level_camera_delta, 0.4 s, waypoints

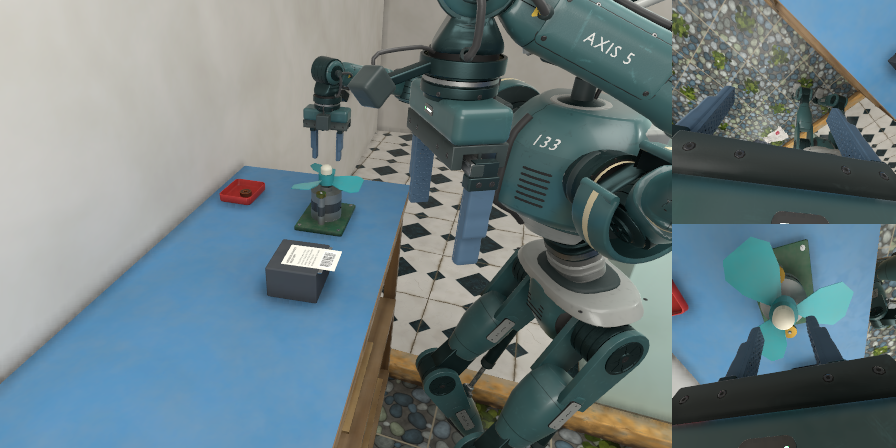R -18 446 1149, -1 100 0, 97 1 -25, 51. L 104 220 403, -1 100 0, -19 0 98, 110. Base. Camera 635, 1 49 87, 100 -1 0

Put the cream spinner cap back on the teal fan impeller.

R557447487501500499529 L500500500 B500500500
